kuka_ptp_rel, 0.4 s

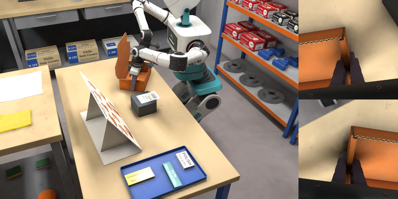R joints 124 12 -113 118 -75 68 -59, 354 -33 822, 17 -7 -98, 40 92 0, 9. L joints 116 47 -113 117 -84 72 -137, 443 179 824, 17 -7 -98, 40 92 0, 9. Torso joints 214. Base. Camera 644 1576 1790, -17 -78 -60, -98 22 -1

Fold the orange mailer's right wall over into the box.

R: PTP_REL {A1 0.03, A2 -0.06, A3 0.10, A4 -0.03, A5 0.06, A6 0.05, A7 -0.02}
R: GRIP(28.0)
L: PTP_REL {A1 0.03, A2 0.18, A3 -0.03, A4 0.15, A5 -0.06, A6 0.00, A7 0.06}
L: GRIP(23.7)
